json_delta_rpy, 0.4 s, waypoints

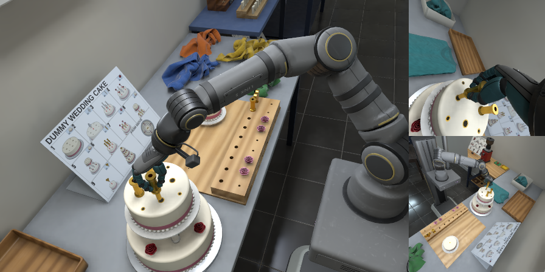R 530 239 324, 1 0 -100, 81 59 1, 10, tips 13 29 105, 20 50 105, 5 52 106. Base. Camera 183 552 902, 37 -60 -71, -90 -42 -11

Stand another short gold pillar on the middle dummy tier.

{"arm": {"position": {"x": -2.8, "y": -1.1, "z": -27.7}, "rotation": {"roll": -0.4, "pitch": -1.0, "yaw": 0.0}, "grip": 0.00, "thumb": {"thumb_x": 1.0, "thumb_y": 14.6, "thumb_z": -4.8}, "index": {"index_x": -1.2, "index_y": -5.8, "index_z": -1.9}, "middle": {"middle_x": 0.4, "middle_y": -8.7, "middle_z": -3.0}}, "base": {"forward": -0.1, "left": -0.1, "turn_left": 0.0}}
